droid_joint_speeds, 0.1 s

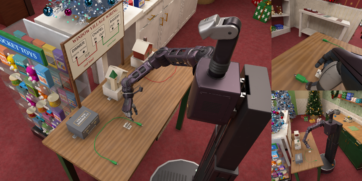R joints 53 39 -93 66 -51 57 111, 394 -122 61, -45 12 -88, 20 98 3, 25, tips 12 14 104, 13 65 106, 5 37 62, -8 34 55, -17 33 50. Torso joints 814. Base. Camera 179 689 1189, 17 -66 -73, -97 -25 0

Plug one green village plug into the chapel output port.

[-0.02, -0.02, -0.01, -0.05, 0.01, -0.01, 0.03, 0.69, 0.000, 0.000, 0.000, 0.000, 0.000, 0.000, 0.000, 0.000, 0.000, 0.000, 0.000, 0.000, 0.000, 0.000, 0.000, 0.000, 0.000, 0.000, 0.00]
